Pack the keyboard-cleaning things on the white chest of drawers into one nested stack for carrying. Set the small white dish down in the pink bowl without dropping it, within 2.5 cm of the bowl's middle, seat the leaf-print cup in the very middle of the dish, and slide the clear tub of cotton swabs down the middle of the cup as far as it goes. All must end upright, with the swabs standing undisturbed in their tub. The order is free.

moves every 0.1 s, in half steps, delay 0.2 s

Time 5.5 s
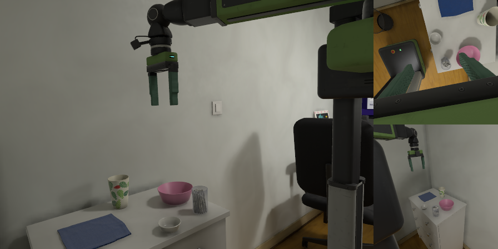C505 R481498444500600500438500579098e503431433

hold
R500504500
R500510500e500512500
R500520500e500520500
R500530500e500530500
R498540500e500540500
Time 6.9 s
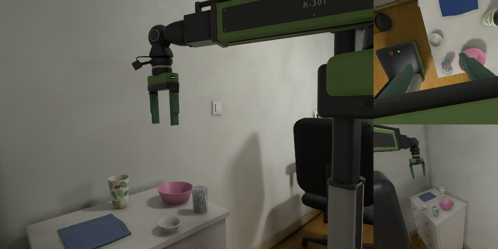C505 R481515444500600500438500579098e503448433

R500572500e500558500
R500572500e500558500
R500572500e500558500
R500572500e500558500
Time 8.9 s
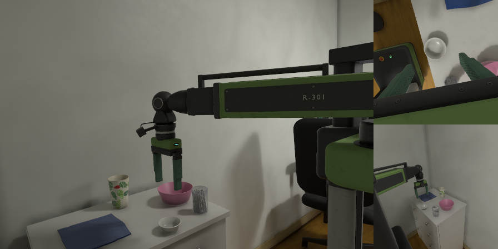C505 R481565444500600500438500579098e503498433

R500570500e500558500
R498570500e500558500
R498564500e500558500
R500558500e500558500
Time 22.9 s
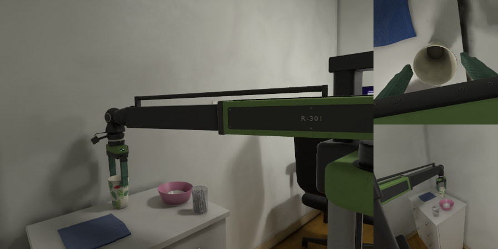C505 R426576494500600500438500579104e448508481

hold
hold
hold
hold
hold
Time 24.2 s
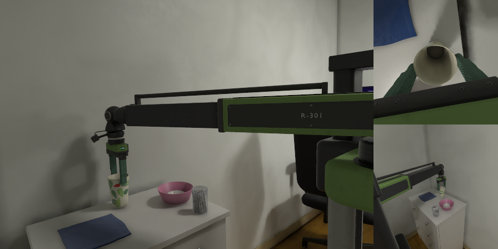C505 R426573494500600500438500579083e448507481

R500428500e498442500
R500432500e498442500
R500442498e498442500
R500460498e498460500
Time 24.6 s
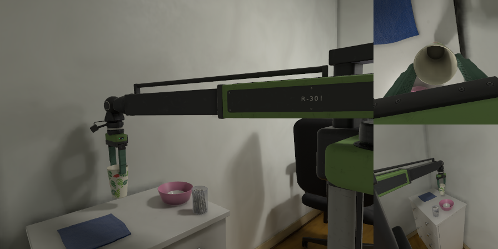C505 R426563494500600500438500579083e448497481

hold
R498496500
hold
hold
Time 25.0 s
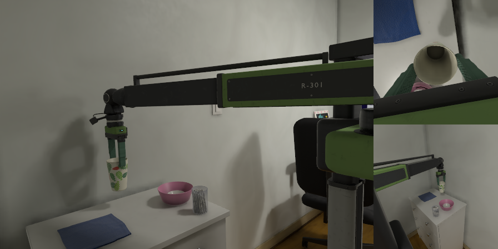C505 R426557494500600500438500579083e448490481

hold
R512500502
R528500504
R556500507
R579500511
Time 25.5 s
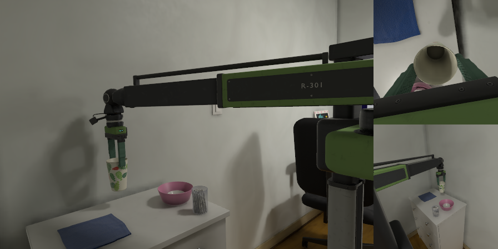C505 R427557494500600500438500579083e448490481

R605500514
R623500516
R635500518
R639500519
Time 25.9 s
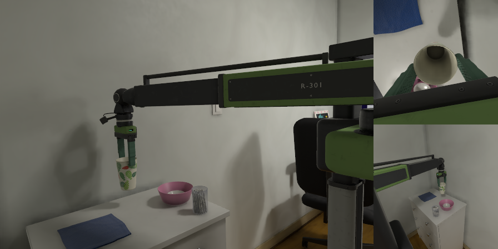C505 R438557496500600500438500579083e459490481

R639500519
R637500518
R625500517
R609500515
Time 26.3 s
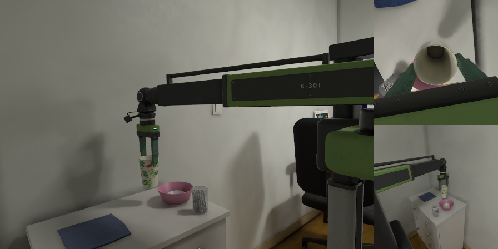C505 R464557499499600500438499579083e486490483

R583500511
R557500508
R532500504
hold
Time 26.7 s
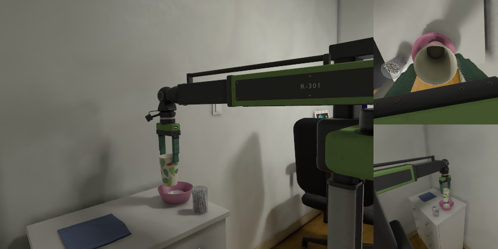C505 R480557501499600500438500579083e499490484

R504500501
hold
hold
R500504500
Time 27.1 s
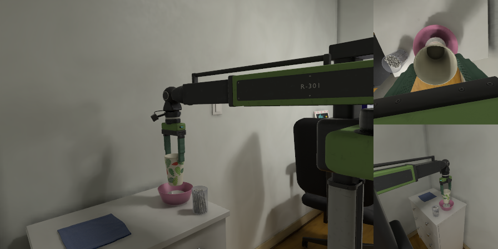C505 R484557502500600500438500579083e502490484

R500518500e500518500
R500536500e500536500
R500552500e498550500
R500558500e498556500
R498550500e498552500
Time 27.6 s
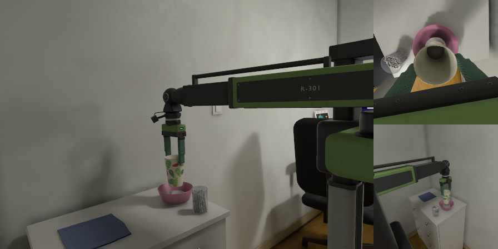C505 R484559502500600500438500579083e502492484

R498534500e498534500
hold
hold
hold
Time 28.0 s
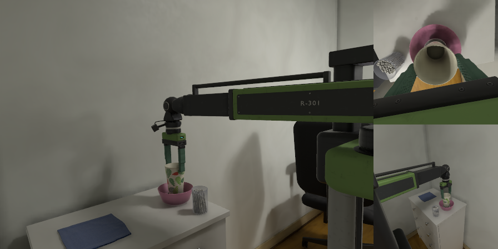C505 R484568502500600500438500579083e502501484

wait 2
R500502498
R500504498
R500508500
R500510500
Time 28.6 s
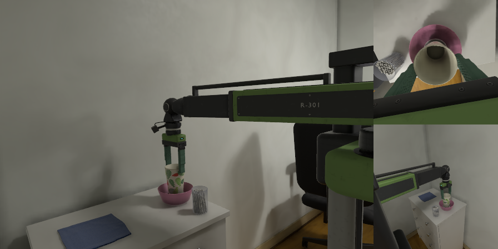C505 R484568502500600500438500579083e502501484

R500510500
R500508500
R500508500
hold
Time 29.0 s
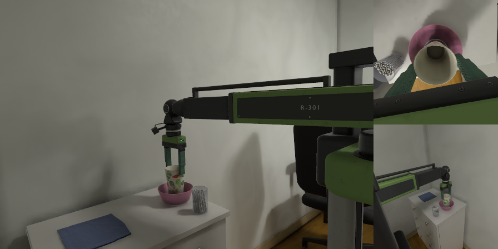C505 R484570502500600500438500579083e502503484

hold
hold
R500502500500500500515
hold
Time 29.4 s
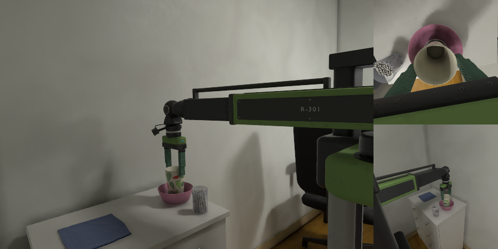C505 R484571502500600500438500579083e502504484

hold
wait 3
R500494500
R500482500e498482500
R500466500e498466500
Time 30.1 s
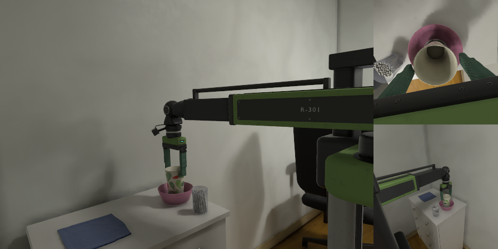C505 R484571502500600500438500579098e502504484

R500454500e498454500
R500452500e498452500
R500464500e498464500
hold
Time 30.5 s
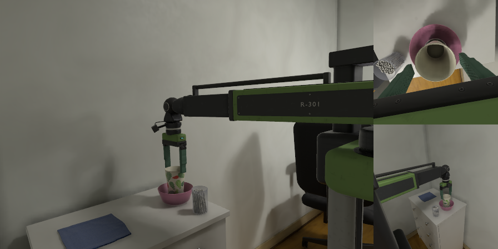C505 R484567502500600500438500579098e502500484

hold
hold
hold
R508500489500500500484
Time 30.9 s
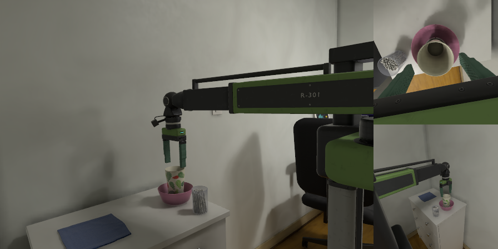C505 R484562502500600500438500579098e502495484

R517500476
R536500456
R553498438
R572500417
R583500404
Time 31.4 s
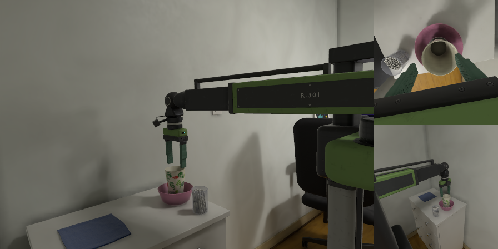C505 R487562499500600500438500579082e505495481

R584500402
R574500413
R555498433
R539498453
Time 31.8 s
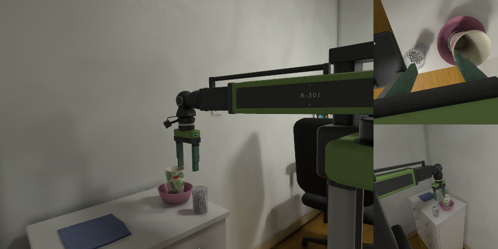C505 R499562484499600501438499579082e518495467

R522500475
hold
R503500496
hold
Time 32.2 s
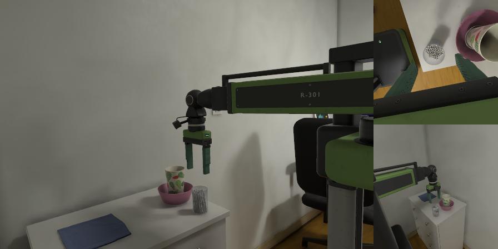C505 R507562475500600501438499579082e526495458

hold
R500500500
hold
R500510500e500510502
R500526500e500526502
R500546500e500542502
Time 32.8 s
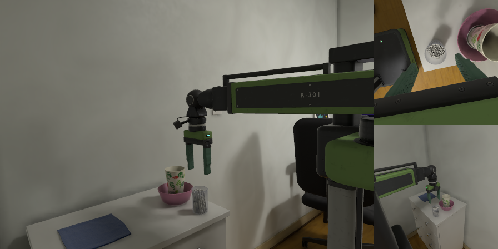C505 R508562475500600500438500579082e526495457

R500562500e498554502
R500570500e498558500
R500570500e498558500
R500566500e498558500
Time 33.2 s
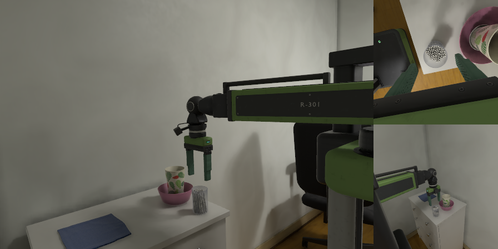C505 R508569475500600500438500579082e526501457

R500554500e498554500
R498536500e498536502
hold
hold
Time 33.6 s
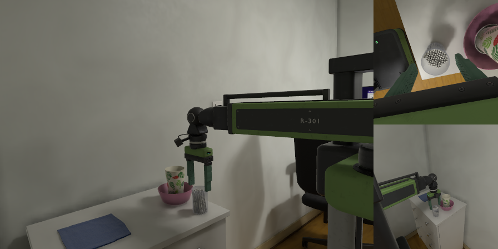C505 R508579475500600500438500579082e526511457

hold
R500498500500500500474
hold
R500500500
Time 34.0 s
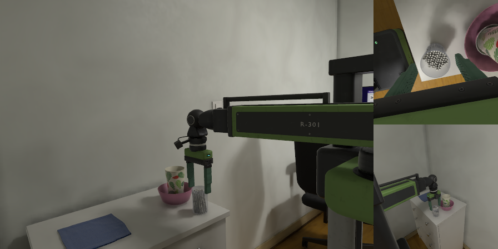C505 R508580475500600500438500579082e526513457

hold
hold
hold
R500500500500500500495
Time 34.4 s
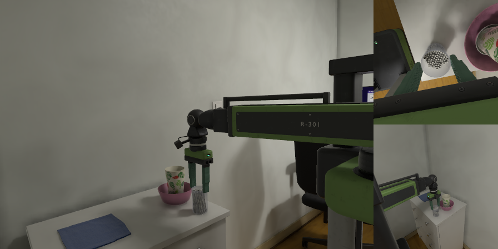C505 R508580475500600500438500579061e526513457

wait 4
R500498500
R500488500e498488500
R500474500e498474500
R500456498e498458500
